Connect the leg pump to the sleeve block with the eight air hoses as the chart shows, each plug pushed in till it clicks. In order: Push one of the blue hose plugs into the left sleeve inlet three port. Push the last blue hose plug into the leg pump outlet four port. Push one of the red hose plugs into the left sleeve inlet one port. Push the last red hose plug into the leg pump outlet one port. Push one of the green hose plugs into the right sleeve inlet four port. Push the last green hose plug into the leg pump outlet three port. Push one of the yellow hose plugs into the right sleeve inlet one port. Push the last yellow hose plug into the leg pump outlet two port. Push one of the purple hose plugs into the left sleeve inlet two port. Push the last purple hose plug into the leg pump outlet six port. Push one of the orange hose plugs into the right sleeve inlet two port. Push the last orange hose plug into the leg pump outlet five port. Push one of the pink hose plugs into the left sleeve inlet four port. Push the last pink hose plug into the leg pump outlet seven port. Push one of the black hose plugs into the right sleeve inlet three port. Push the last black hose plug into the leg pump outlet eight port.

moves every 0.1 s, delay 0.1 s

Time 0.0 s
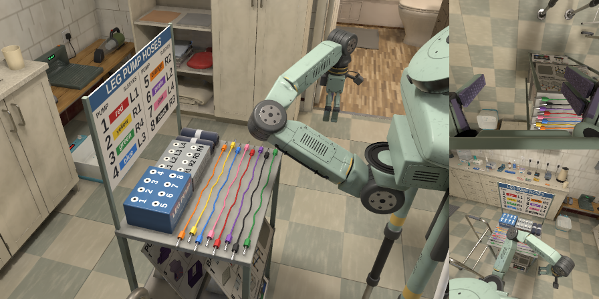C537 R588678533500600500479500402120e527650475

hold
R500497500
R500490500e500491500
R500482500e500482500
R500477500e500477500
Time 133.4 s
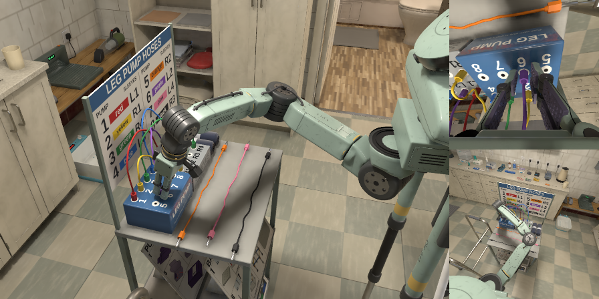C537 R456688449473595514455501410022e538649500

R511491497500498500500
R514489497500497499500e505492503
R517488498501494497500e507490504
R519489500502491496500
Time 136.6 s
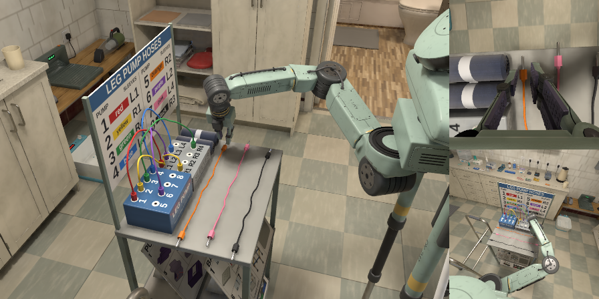C537 R498701529510593535595502468022e581646527

R499505500501499499500
hold
hold
hold
R500503500
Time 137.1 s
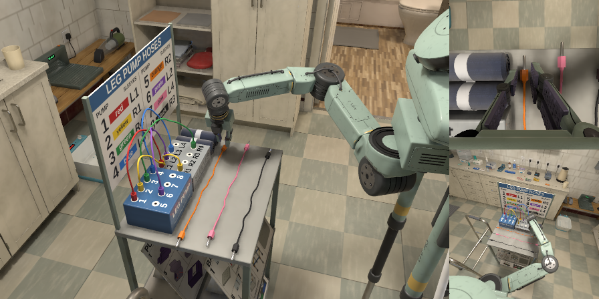C537 R498702529510593536595502469022e580647527

R501507499
R501510499e501502501
R500512499e501502501
R500511500
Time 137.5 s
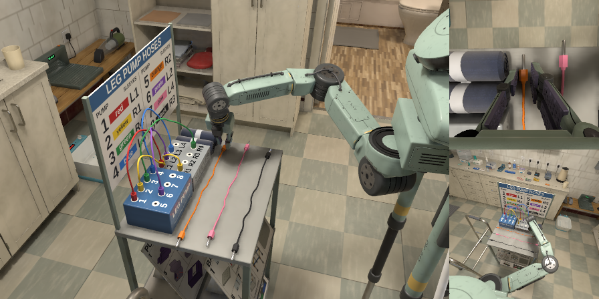C537 R498706529510593536595502469022e580648527

R500509500
R500506500
R500504500
hold
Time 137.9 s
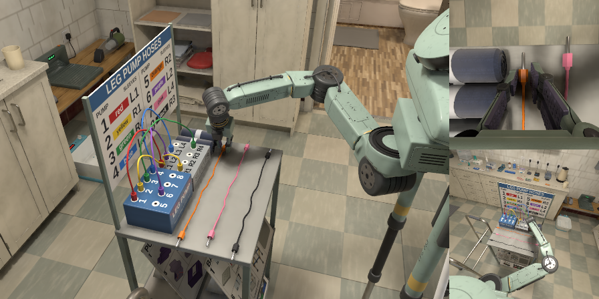C537 R498709528510593536595502469022e579650528

hold
R500500500500500501490
hold
hold
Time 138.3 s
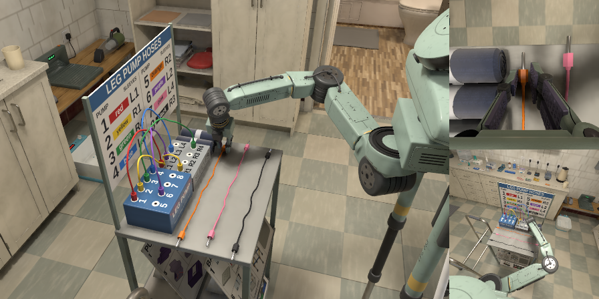C537 R498709528510593536595502469018e580650528

hold
hold
R500500500500500500495
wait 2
R500496501499501501490
R500491502498502502500
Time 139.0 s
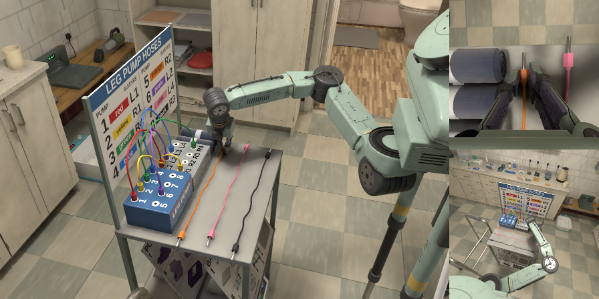C537 R498710528510593536595502469016e580650528

R501483503496503504500
R502477504494504506500
R503472504492506508500e518494503
R503470502491507510500e520494503
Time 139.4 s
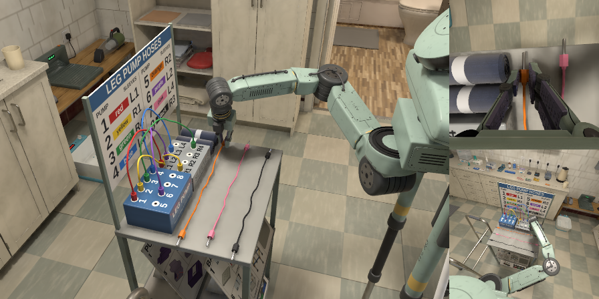C537 R498703530505595531593506465016e584649529

R503468500490508511500e521496503
R504469499490508512500e521498503
R504469498489509512500
R504470496489509513493
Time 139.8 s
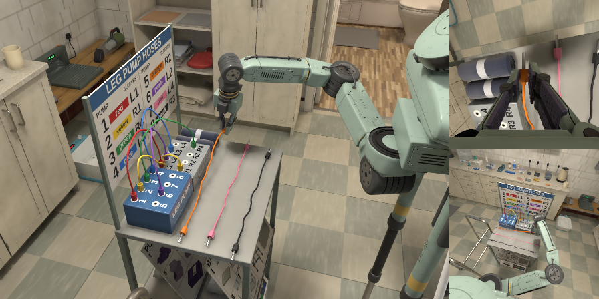C537 R500689530492598517587516453014e593647530

R504471496489509513493
R504473495489508512493
R502476493488508512500e518505502
R499482490488509512500
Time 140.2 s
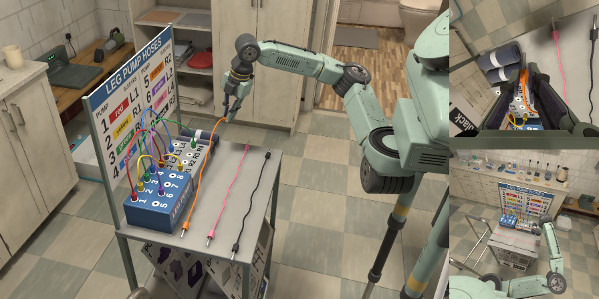C537 R502676528474596503576523439014e602650531

R494490486489509513500
R491497483489508513500
R488501480489509513500
R487504478489509512500
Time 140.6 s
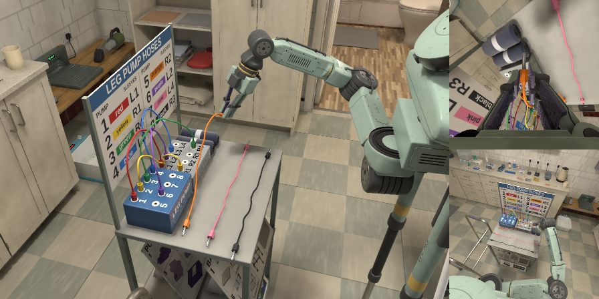C537 R499671522456589492562525425014e608655532

R486506477489508513500e509522502
R486506477488508513500
R487506477488508513500
R486506477489509513500
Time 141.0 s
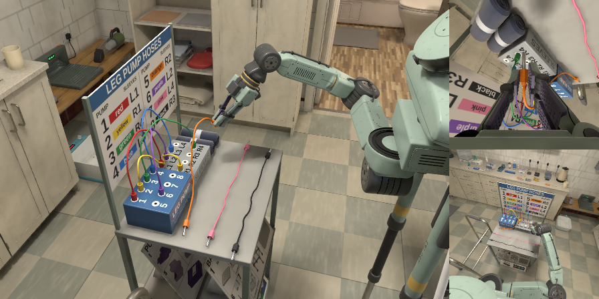C537 R493673512438577486547521414014e612665533

R486507477489509513500
R486508477489509513500
R485510479489508513500
R482511482489508512500e498529497
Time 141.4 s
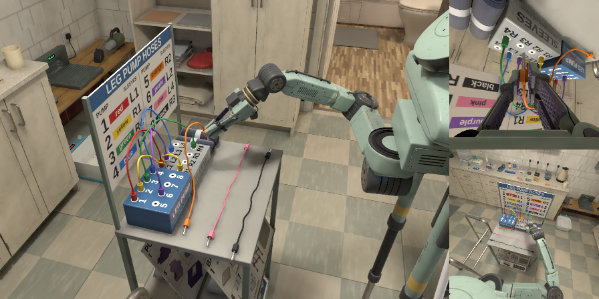C537 R487676502422561484531514406014e614677533

R479515486490508512500e496530496
R477518489491507511500
R477518492492506509500
R479515495495504506500
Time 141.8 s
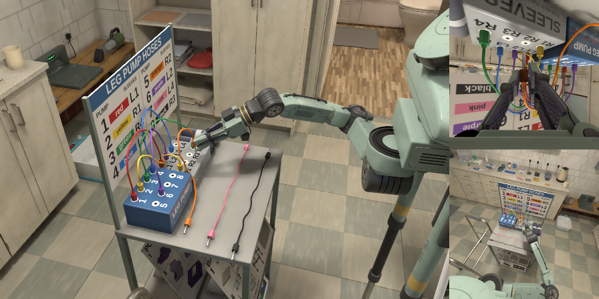C537 R478682496411543486518504402014e611691532

R484510498498502503500
R489505499499501501500
R495502499
hold
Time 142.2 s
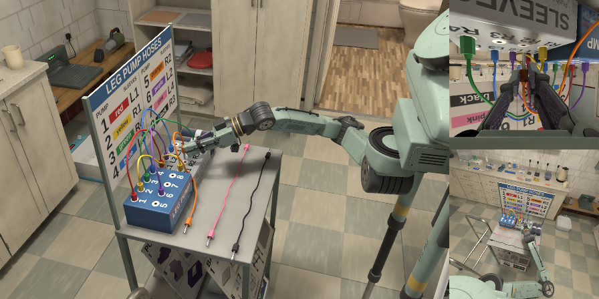C537 R471687494408537487514499401014e606699530

hold
hold
hold
hold
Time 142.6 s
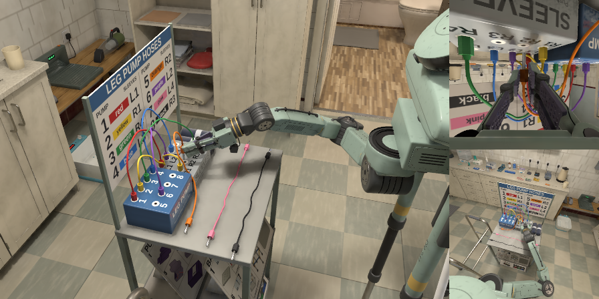C537 R470687494408538487514499401014e605699530

hold
hold
hold
hold
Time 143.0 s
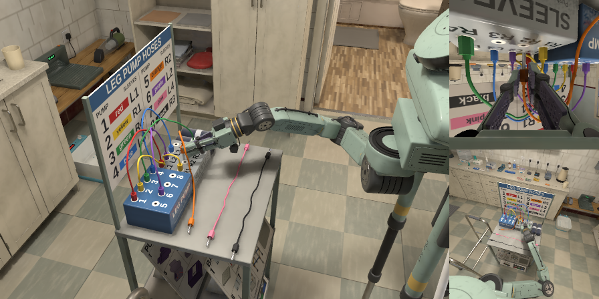C537 R470687494408538487514499401014e605699530

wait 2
R501502500
R501504500501500501500
R501507500
R501508500501500500500
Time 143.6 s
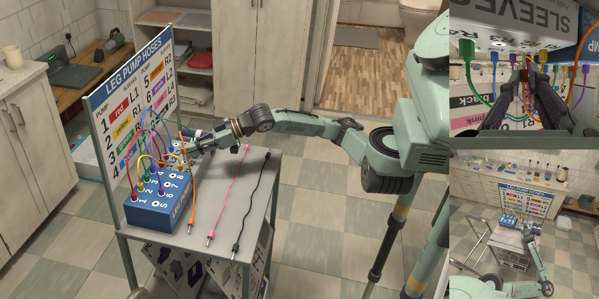C537 R471688494408537487514500401014e606700530

R501509500
R501509500
R500508500e502502499
R500505500e502500500
